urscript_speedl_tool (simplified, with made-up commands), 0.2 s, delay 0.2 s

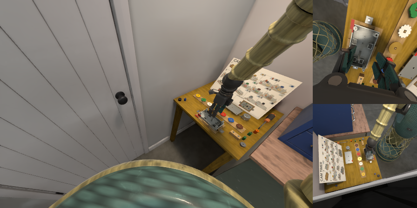R 387 523 443, 2 100 -4, 85 0 52, 57. Camera 1413, 0 72 70, 100 0 0

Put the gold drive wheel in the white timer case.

speedl(in_tool([0.049, 0.185, 0.038, -0.01, -0.54, 0.01]), a=5)
rq_move(126)
